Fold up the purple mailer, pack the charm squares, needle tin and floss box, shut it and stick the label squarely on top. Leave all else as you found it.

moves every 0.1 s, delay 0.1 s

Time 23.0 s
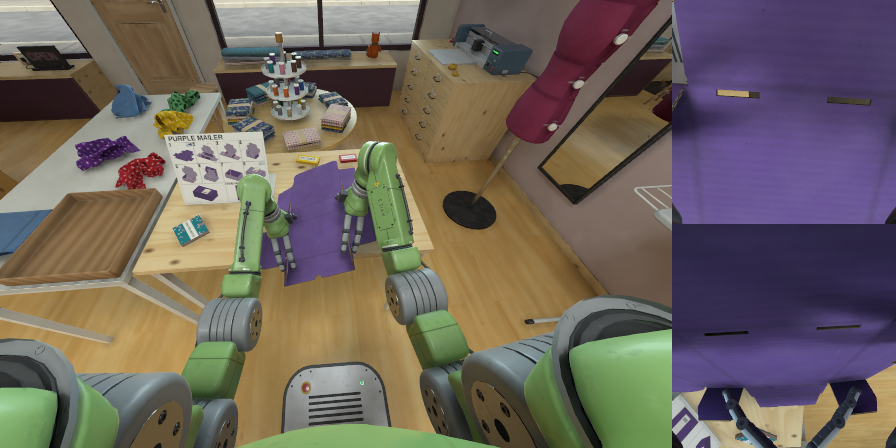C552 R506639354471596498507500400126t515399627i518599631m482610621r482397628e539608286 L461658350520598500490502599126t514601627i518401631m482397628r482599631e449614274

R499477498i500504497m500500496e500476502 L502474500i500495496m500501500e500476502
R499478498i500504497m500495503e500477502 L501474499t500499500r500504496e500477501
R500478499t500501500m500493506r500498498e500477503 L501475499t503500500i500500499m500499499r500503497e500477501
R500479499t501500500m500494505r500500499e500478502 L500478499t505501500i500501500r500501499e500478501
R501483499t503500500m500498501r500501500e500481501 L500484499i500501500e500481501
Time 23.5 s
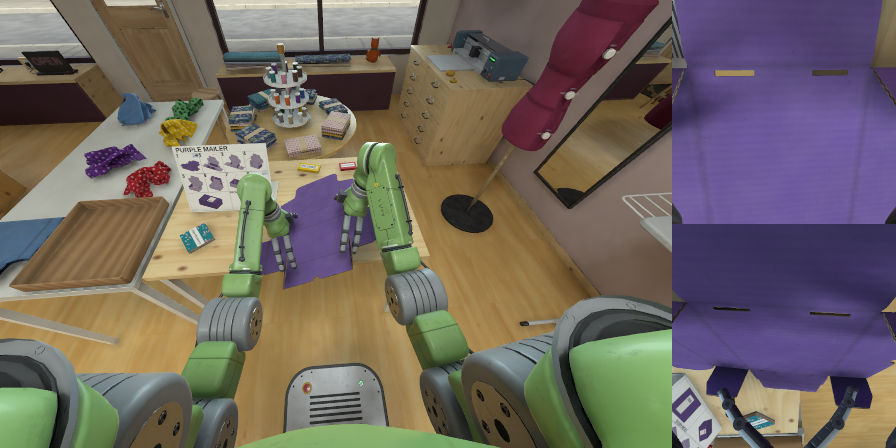C552 R505639354471596497508499400126t515399627i518601630m482605627r482397628e539608286 L461657350521598500491502600126t514600627i518397628m482400630r482601629e449614274

R501491499t503499500m500501498r500499499e500489501 L500491499t503501500e500489501
R501497499r500497498e500495501 Li500497498
Re500499501 Lr500501499
Rm500504496
hold
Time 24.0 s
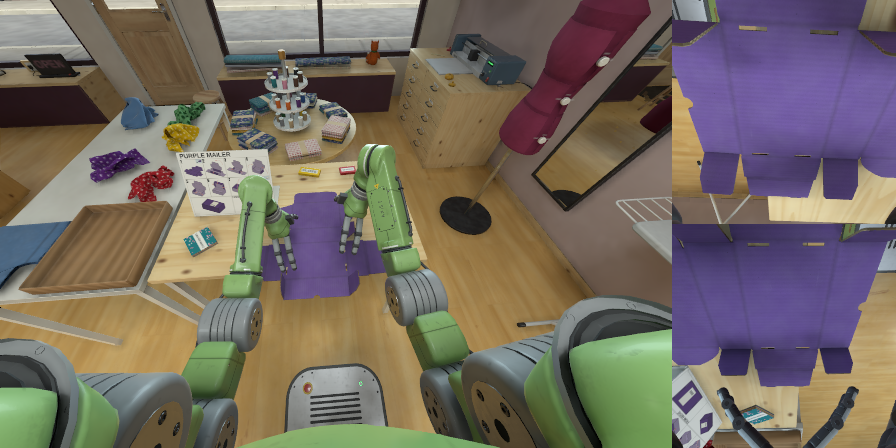C552 R505641354471596497509499400126t518399627i518601629m482599633r482398629e539609286 L462659350521598500492502600126t519601627i518398629m482399629r482601629e449614274

hold
hold
R501502499 L498502499
R508519498 L485516499501501498500
R517538498500501500500 L473532499502502496500
